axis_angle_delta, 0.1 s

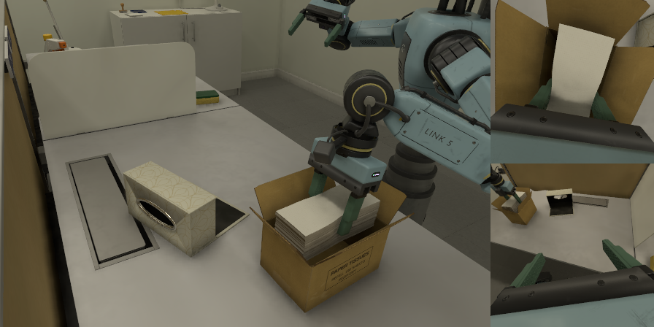R 370 -17 1048, 36 74 -56, 93 -35 14, 110. L 251 588 869, 12 13 -98, 75 -66 0, 63. Camera 270 1095 1244, 21 -84 -50, -96 -26 3

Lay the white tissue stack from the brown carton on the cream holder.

right position: 0.0 0.0 0.0
left position: 0.3 -0.1 4.9; rotation: 0.03 0.25 -0.97 0.3; gripper: 6.2
